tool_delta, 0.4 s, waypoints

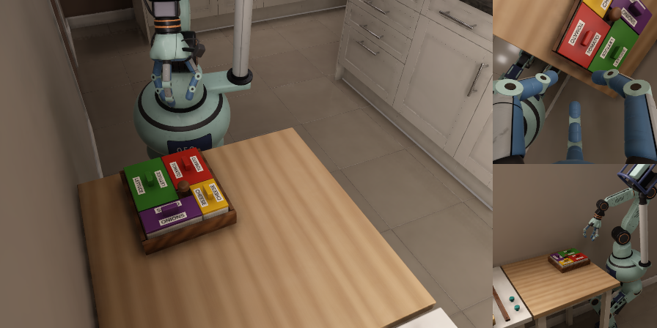R -173 540 821, 3 95 -32, -90 -12 -42, 52, tips 0 -34 146, 29 17 147, -29 17 147. Base. Camera 744, 0 68 73, 100 0 0

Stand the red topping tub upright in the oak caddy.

done
